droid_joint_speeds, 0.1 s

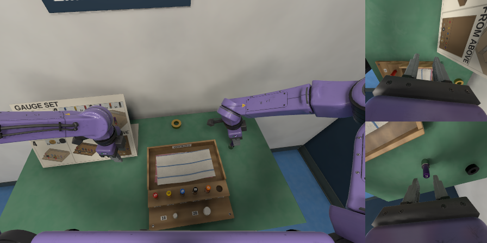R joints 113 29 39 102 73 79 -46, 480 -237 90, -1 -34 -94, 100 -4 0, 36. L joints 133 57 32 131 -66 -72 -12, 380 240 147, 0 0 -100, 100 -4 0, 36. Torso joints 804. Base. Head 0 54. Camera 123 0 710, 59 0 -81, 0 -100 0

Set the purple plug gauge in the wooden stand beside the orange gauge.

[-0.21, -0.07, -0.01, -0.16, -0.05, -0.12, 0.07, 0.61, 0.00, 0.00, 0.00, 0.00, 0.00, 0.00, 0.00, 0.61, 0.000, 0.000, 0.000, 0.00, 0.00, 0.00]
